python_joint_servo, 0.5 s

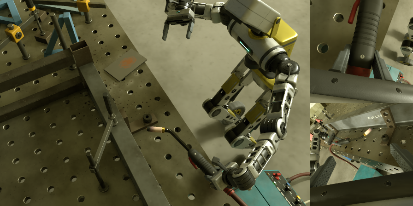R joints 75 50 -25 127 -95 74 49, 410 -111 292, 62 70 -34, 59 -71 -39, 110. L joints 85 44 -35 28 80 -111 89, 551 434 81, 15 -58 -80, -98 -22 -3, 41. Torso joints 277. Camera 933 871 1354, -22 -54 -81, -89 45 -6
right.servo_j([1.309, 0.877, -0.440, 2.218, -1.651, 1.296, 0.851])
right.gripper.move(0.110)
left.servo_j([1.476, 0.764, -0.611, 0.481, 1.398, -1.931, 1.554])
left.gripper.move(0.041)
torso.move(0.277)

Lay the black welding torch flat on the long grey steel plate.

right.servo_j([1.305, 0.881, -0.437, 2.221, -1.649, 1.294, 0.850])
left.servo_j([1.485, 0.768, -0.607, 0.497, 1.400, -1.944, 1.568])
left.gripper.move(0.031)
